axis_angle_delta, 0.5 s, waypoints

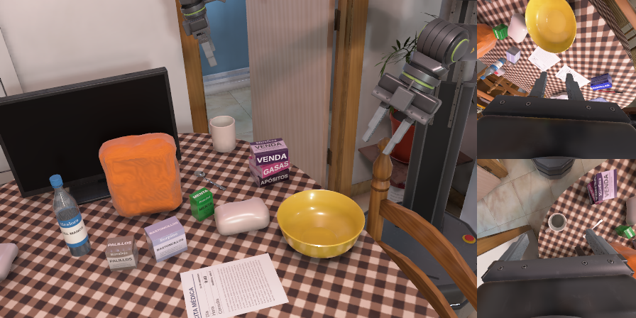R 367 -641 318, -13 22 -97, 86 50 0, 110. L 677 -111 304, 32 -37 -87, 25 92 -30, 35. Camera 1444 -18 761, -74 -39 -55, -42 90 -6

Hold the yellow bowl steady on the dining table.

right position: 0.0 0.0 -12.5
left position: -0.1 0.0 -12.6; rotation: 0.39 0.90 -0.21 0.1
